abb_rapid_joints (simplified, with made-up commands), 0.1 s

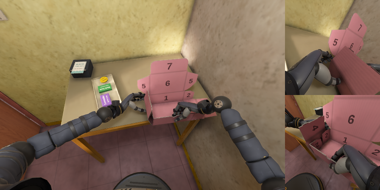R joints 11 33 -19 99 72 -71 2, 443 -143 841, -39 48 -79, 85 51 -12, 0, tips 12 39 124, 17 53 125, 5 51 123, -12 46 120, -27 49 109. L joints 25 37 -60 94 47 -4 65, 516 16 858, 5 -91 -41, -100 -2 -8, 70, tips 15 -4 125, 21 -89 126, 4 -88 126, -13 -89 122, -27 -88 109. Torso joints 739. Base. Head 3 52. Camera 125 5 1442, 61 4 -79, 6 -100 0
T_ROB_R: MoveAbsJ [11.4,33.3,-18.9,99.5,72.2,-71.0,2.0], v10, fine, tool0;
T_ROB_R: g_MoveTo 0.0;
T_ROB_R: Set_thumb [12.5,38.9,123.8];
T_ROB_R: Set_index [17.4,52.8,124.8];
T_ROB_R: Set_middle [4.6,51.0,123.5];
T_ROB_R: Set_ring [-12.0,46.3,120.3];
T_ROB_R: Set_little [-26.5,49.4,108.7];
T_ROB_L: MoveAbsJ [24.9,37.4,-59.7,94.0,47.3,-3.8,65.0], v10, fine, tool0;
T_ROB_L: g_MoveTo 70.3;
T_ROB_L: Set_thumb [14.6,-3.6,124.7];
T_ROB_L: Set_index [20.9,-89.5,125.6];
T_ROB_L: Set_middle [3.7,-88.4,125.6];
T_ROB_L: Set_ring [-12.6,-88.9,121.7];
T_ROB_L: Set_little [-26.9,-88.0,109.2];
Set_torso [738.5];
Set_base [0.0,0.0,0.0];
Set_head [3.5,52.5];

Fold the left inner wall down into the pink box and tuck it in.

T_ROB_R: MoveAbsJ [11.7,33.2,-19.1,99.1,72.2,-71.4,1.9], v20, fine, tool0;
T_ROB_R: g_MoveTo 0.3;
T_ROB_R: Set_thumb [18.8,73.3,106.3];
T_ROB_R: Set_index [19.8,34.7,116.4];
T_ROB_R: Set_middle [4.5,45.1,120.3];
T_ROB_R: Set_ring [-11.6,44.7,119.6];
T_ROB_R: Set_little [-26.6,49.3,108.7];
T_ROB_L: MoveAbsJ [24.3,36.9,-57.9,92.5,47.2,-3.7,65.1], v80, fine, tool0;
T_ROB_L: g_MoveTo 82.9;
T_ROB_L: Set_thumb [16.6,4.0,124.2];
T_ROB_L: Set_index [20.9,-95.8,125.6];
T_ROB_L: Set_middle [3.7,-94.3,125.7];
T_ROB_L: Set_ring [-12.6,-94.7,121.7];
T_ROB_L: Set_little [-27.0,-94.2,107.2];
